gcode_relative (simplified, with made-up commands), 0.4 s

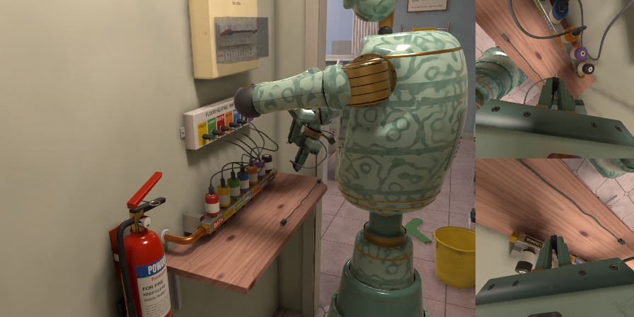R 345 -166 119, 36 15 -92, -71 68 -17, 12. L 331 -73 254, 33 -7 -94, 63 -73 28, 12. Base. Camera -127 1197 615, 45 -84 -31, -89 -46 -4

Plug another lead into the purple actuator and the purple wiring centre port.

T1 G91 G1 X12.0 Y35.4 Z49.2 A16.6 B-10.9 C-11.1 S0.0
T2 G91 G1 X45.4 Y-40.2 Z47.9 A-5.6 B-15.0 C-13.6 S0.0
